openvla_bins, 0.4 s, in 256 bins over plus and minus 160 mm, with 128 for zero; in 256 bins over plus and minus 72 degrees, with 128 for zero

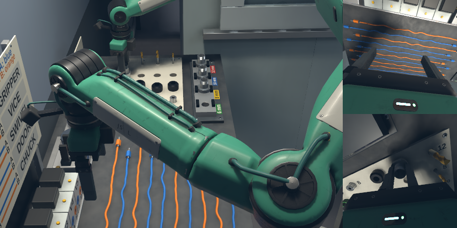R -169 -168 1537, 2 81 59, 26 -57 78, 27. L -144 107 812, 3 81 59, 1 -59 81, 110. Base. Camera 1676, -2 -81 -59

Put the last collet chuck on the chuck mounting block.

145 110 98 128 128 128 35 128 128 128 128 128 128 255 128 128 128
